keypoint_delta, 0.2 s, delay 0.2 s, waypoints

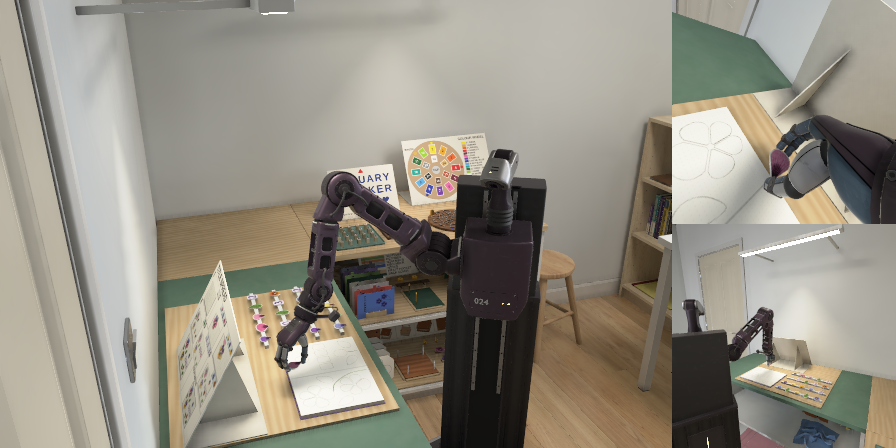R -133 941 1324, 3 100 -5, -81 -1 -59, 35, tips 13 14 105, 20 62 105, 5 62 105, -8 34 53, -18 34 48. Base. Camera 1819, -1 39 92, 100 3 0

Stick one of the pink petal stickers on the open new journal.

R476475452491499497519501509t500503500i500498500m500499499r500500501l500500500 B500500500
